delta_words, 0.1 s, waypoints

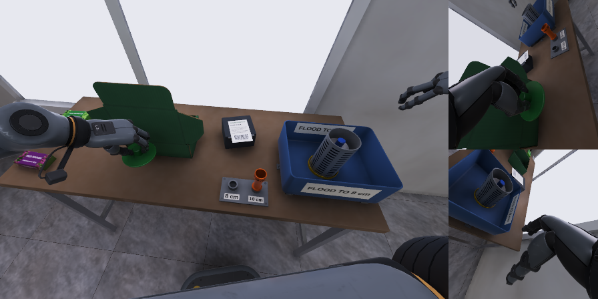R 579 322 410, 22 94 26, -89 9 44, 96, tips 17 -13 122, 29 103 124, 6 107 125, -13 40 67. L -248 392 312, -4 95 31, -89 10 -45, 17, tips 16 -33 123, 25 -66 125, 6 -66 124, -14 -43 56. Base. Camera 570, 0 78 62, 100 0 0

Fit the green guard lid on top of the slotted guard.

R right 0t500500500i500502499m500500500r500500499 L right 115 up 34 away 1 cw 5 close 15t501489497i500507498m500504498r500502501 B500500500
